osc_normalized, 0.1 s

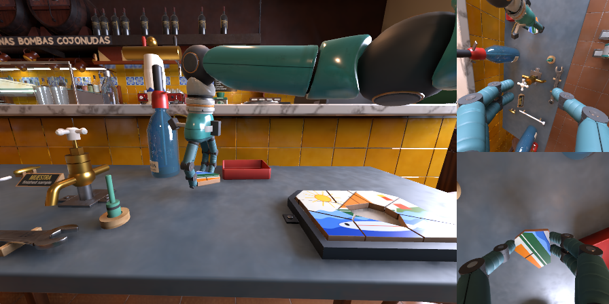R 542 78 51, 10 5 -99, 95 -29 8, 52, tips 0 -36 145, 12 33 147, -12 34 147. L 381 245 334, 44 2 -90, -90 -9 -44, 61, tips 0 40 146, 12 -38 146, -12 -38 147. Base. Camera 191 2 183, 98 2 -21, 2 -100 0

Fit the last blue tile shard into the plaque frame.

[-0.020, -0.056, 0.030, 0.022, -0.098, 0.134, 0.41, 0.000, 0.000, 0.000, 0.000, 0.000, 0.000, 0.000, 0.000, 0.000, 0.000, 0.000, 0.000, 0.000, 0.000, 0.000, 0.02, 0.000, 0.000, 0.000, 0.000, 0.000, 0.000, 0.000, 0.000, 0.000, 0.000, 0.000, 0.000]
